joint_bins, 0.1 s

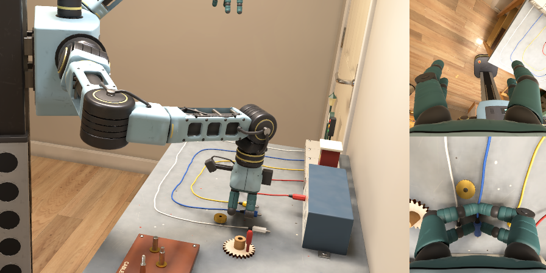R joints -18 85 13 101 86 -88 -56, 390 -481 7, -3 2 -100, 41 91 0, 0, tips 19 -5 107, 19 6 108, -19 11 107, -19 -11 107. L joints 139 6 -134 37 -34 111 -68, 530 152 377, 0 0 -100, 0 -100 0, 112, tips 19 66 131, 19 -66 131, -19 -66 131, -19 66 131. Torso joints 637. Base. Camera -19 -1430 582, 29 89 -36, 96 -28 9

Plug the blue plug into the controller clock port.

111 148 139 126 145 137 132 0 128 128 128 128 128 128 128 128 128 128 128 128 128 128 128 128 128 128 128 255 128 128 128 128 128 128 128 128 128 128 128 128 128 128 128 128
